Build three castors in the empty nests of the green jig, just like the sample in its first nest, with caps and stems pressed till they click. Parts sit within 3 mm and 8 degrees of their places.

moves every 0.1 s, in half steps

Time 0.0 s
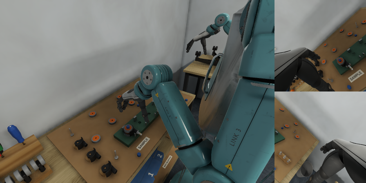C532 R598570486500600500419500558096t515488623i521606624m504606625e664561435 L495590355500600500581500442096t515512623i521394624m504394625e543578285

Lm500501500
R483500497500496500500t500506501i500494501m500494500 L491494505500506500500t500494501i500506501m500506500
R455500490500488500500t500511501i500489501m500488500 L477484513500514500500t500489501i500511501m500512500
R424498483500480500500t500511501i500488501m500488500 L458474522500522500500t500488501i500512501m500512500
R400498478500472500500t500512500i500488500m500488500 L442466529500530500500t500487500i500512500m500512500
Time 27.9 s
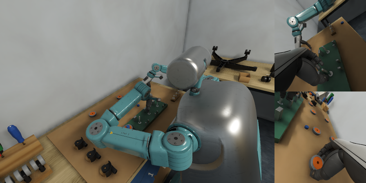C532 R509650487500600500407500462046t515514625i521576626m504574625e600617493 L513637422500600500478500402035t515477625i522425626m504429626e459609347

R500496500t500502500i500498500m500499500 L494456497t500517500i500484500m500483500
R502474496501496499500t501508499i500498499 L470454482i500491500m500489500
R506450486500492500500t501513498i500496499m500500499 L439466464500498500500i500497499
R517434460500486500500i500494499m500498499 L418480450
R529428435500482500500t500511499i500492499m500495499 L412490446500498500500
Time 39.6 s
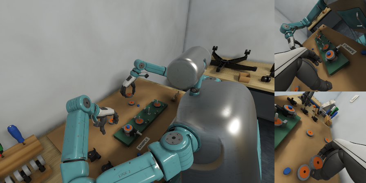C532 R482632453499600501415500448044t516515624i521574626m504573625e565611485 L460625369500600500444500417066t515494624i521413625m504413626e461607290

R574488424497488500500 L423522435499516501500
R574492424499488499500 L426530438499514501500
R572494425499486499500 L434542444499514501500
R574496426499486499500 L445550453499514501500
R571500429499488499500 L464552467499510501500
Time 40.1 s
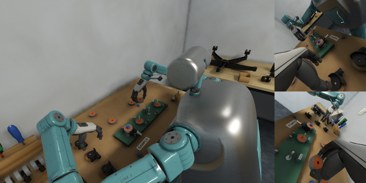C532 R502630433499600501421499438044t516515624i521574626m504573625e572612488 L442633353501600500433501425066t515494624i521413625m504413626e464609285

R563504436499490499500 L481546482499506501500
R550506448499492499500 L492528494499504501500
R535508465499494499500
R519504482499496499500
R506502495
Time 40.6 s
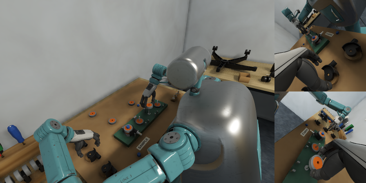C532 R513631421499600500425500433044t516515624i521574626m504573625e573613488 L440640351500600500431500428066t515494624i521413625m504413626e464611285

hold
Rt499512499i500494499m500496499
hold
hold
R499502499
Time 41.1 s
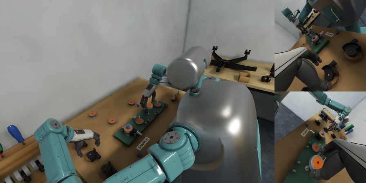C532 R513631421500600500426500433044t514515625i521574626m504574625e573613488 L440640351500600499431500428066t515494624i521413625m504413626e464611285

R499506499
R500510500
R501512501
R500512500
R500512500
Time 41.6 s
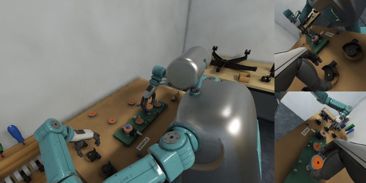C532 R513634421500600500426500433044t514515625i521574626m504574625e573615488 L440640351500600499431500428066t515494624i521413625m504413626e464611285

R500508500t502512498
hold
hold
R500516500e507502502
R500532500
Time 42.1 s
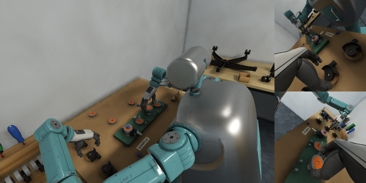C532 R513637421500600500426500433044t516516624i521575626m504574625e574615488 L440640351500600499431500428066t515494624i521413625m504413626e464611285

R500538500
R500538500
R500532500
R500524500
hold
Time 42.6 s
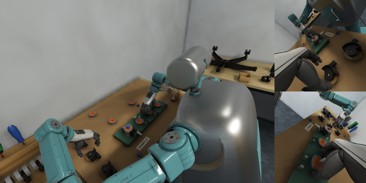C532 R513645421500600500426500433044t516516624i521575626m504574625e577620488 L440640351500600499431500428066t515494624i521413625m504413626e464611285

R500504500
R500500500
hold
hold
R500502500t500506499i500497499m500498499 L501520501t500494500i500505500m500505500
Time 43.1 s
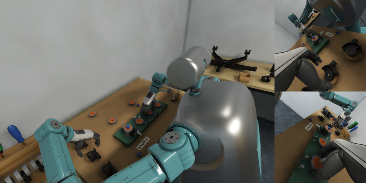C532 R513645421500600500426500433044t516516624i521575626m504574625e577620488 L440640351500600500431500428065t515494624i521413625m504413626e464611285

Rt501500500i500499500m500499500 L503538500503498500500
Rt500499500i500501500m500501500 L503540500i500505500m500505500
Rt500499500i500502500m500502500 L500526500t500495500i500505500m500505500
Rt500498500i500502500m500503500 L499512501t500496500i500505500m500505500
Rt500497500i500503500m500503500 L500504500t500496500i500505500m500505500
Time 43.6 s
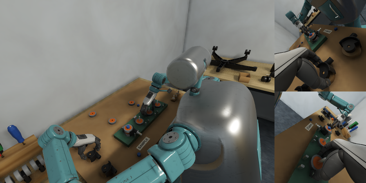C532 R513645421500600500426500433049t516513624i521577626m504576625e577620488 L440647351500600501432501427049t515486624i521422625m504422626e465613283

Rt500493500i500509500m500509500 Lt500496500i500505500m500506500
R500496500t499492500i500511500m500512500 L500500500t500496500i500505500m500506500
R500478500t499494500 Lt500496500i500505500m500506500
R497458503 Lt500501500i500501500m500506500
R485442516500502500500 Lt500496499i500502499m500501499
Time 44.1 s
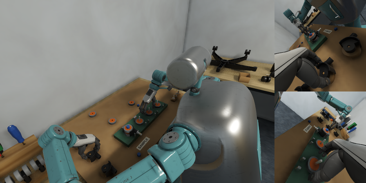C532 R513639422500600500426500433068t515505624i521588626m503588625e576618488 L440647351500600501432501427042t515484624i521426626m504428626e465613283

R472440534500504500500m501500500 L500498500t500490499i500505499m501502499
R455448552500504500500 L500482500t501486498i500508498m501503498
R444462566500506500500 L503460503i500508499e496484504
R438474574500506500500t500501500 L515438513t501487498i500509499m500506499e493478507
R436482575500506500500 L533424527m500506499
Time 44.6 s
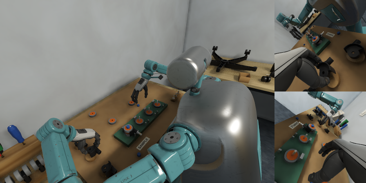C532 R500628437500600500423500437069t515505624i521588626m504588625e572611488 L442637353500600501432500427039t515482624i522427625m504428625e464610284

R439488573500506500500 L553430546
R445492567 L568442559
R455496552501504501500 L579456568
R467498538 L583468573
R484500521 L585478574e481496547
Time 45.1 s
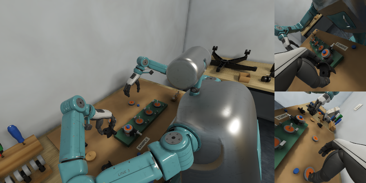C532 R488627451500600499420500439068t515505624i521588626m504588625e567610486 L462625370499600500432500427039t515482624i522427625m504428626e460608293

L585486574e481496556
R500500500 L586492576e482498563
L586498576e483500570
L586502576e486500576
L585508574e490502580
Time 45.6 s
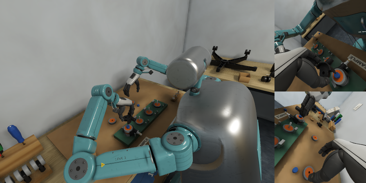C532 R487627452500600500420500439068t515505624i521588626m504588625e567610486 L485624390500600500432500427039t515482624i522427625m504428626e455608310

L582516571e495504580
L575524564e500508574
L555532547e503512557
L533534530e504516534
L515522513e502512511
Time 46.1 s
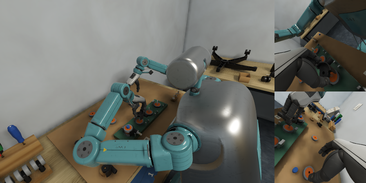C532 R487627452500600500420500439068t515505624i521588626m504588625e567610486 L499631403500600500432500427039t515482624i522427625m504428626e455610326

hold
hold
hold
hold
L500500500500502500500
L500502500500500500500
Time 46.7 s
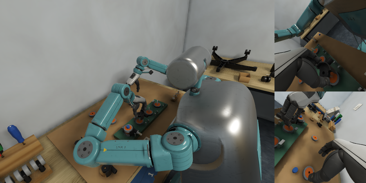C532 R487627452500600500420500439068t515505624i521588626m504588625e567609486 L500631403500600501431500427039t515482624i522427625m504428626e455611327

L501502501
L503506500500498500500
L501508501
L500510503
L499512501
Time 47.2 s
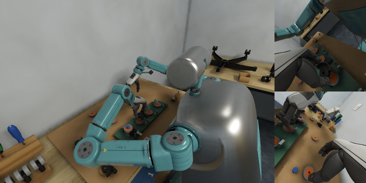C532 R487627452500600500420500439068t515505624i521588626m504588625e567609486 L500633403500600501432500427039t515482624i522427625m504428626e455611327

L500512500
L501512499
L501512499
L500512500
L500510500
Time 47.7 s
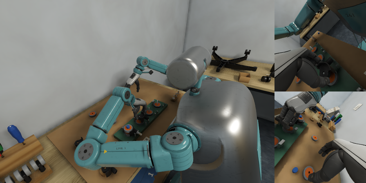C532 R487627452500600500420500439068t515505624i521588626m504588625e567609486 L500636403500600501432500427039t515482624i522427625m504428626e456613326

L500510500
L500512500
L500512500
L500512500
L500512500
